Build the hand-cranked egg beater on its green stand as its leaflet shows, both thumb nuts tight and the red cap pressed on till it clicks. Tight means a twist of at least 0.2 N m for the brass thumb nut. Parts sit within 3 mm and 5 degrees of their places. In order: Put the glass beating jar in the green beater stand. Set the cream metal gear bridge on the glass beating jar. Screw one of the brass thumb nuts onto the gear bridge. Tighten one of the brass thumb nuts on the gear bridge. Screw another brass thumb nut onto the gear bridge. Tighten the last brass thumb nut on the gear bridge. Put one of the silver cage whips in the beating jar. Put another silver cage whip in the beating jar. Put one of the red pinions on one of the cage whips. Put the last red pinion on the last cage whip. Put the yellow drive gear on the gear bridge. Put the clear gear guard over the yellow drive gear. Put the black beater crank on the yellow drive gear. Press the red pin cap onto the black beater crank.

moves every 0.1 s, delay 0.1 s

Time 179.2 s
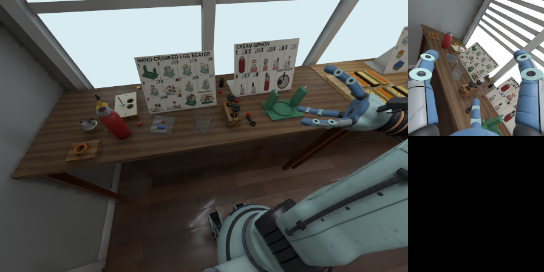C555 R575562323414507550549493587142t500418647i571541647m429541647e564505267 E484556

hold
Rt500498499i502501499m498501499
Rt500490495i509505495m491505495
Rt500481488i517510489m483510489
Rt500476483i521512485m479512485
Rt500483485i517510486m483510486
Rt500492492
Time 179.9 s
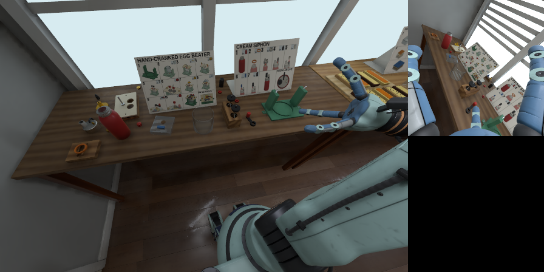C555 R575562323414507550549493587142t500399635i586550637m414550637e564505267 E484556

Ri504502496m496502496
hold
hold
R500496500
R500488501e500489499
R500481501501500500500e503479499
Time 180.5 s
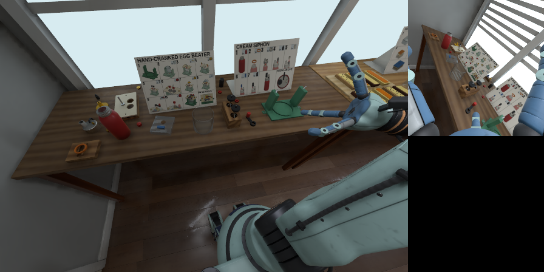C555 R575561323414507550549493587142t500391627i596555629m404555629e564505267 E484556

R499478502e505473499
R499482503e506475499
R500488500499500500500e505482499
R501497498
hold
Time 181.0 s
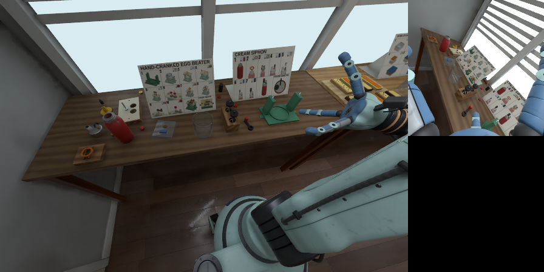C556 R575563324414507550550493587142t500391627i596555629m404555629e565505266 E484556

hold
R500498498
hold
E497498
E483490
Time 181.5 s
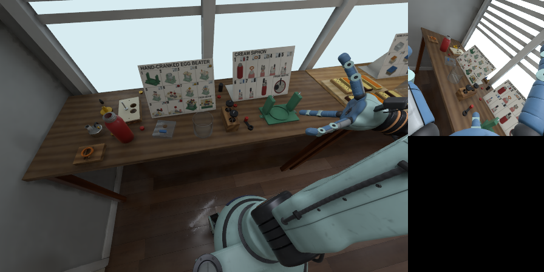C555 R575563324414507550549493587142t500391627i596555629m404555629e565505266 E484556

E467479
E461475
R500500500 E471481
hold
hold
